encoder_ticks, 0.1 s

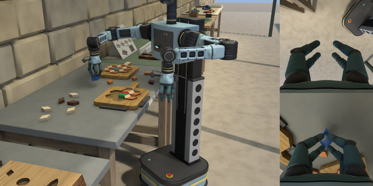R joints 73 62 -77 106 -98 91 -56, 461 -279 81, 0 0 -100, 15 -99 0, 6, tips 19 -12 130, 19 10 130, -19 9 130, -19 -12 131. L joints 109 87 -110 116 -89 89 -116, 394 388 116, 0 0 -100, -81 -59 0, 31, tips 18 24 131, 19 -24 131, -19 -24 131, -19 24 131. Torso joints 710. Base. Camera 1291 1486 672, -52 -78 -35, -83 56 -1
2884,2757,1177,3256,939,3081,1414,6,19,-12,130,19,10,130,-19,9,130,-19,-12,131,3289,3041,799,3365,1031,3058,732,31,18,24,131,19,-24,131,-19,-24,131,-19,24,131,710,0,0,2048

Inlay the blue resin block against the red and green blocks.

2919,2653,1155,3271,941,3106,1448,0,18,-3,126,19,-6,122,-19,-8,122,-19,5,123,3289,3041,799,3364,1031,3058,732,31,18,23,131,19,-24,131,-19,-24,131,-19,24,131,710,0,0,2048
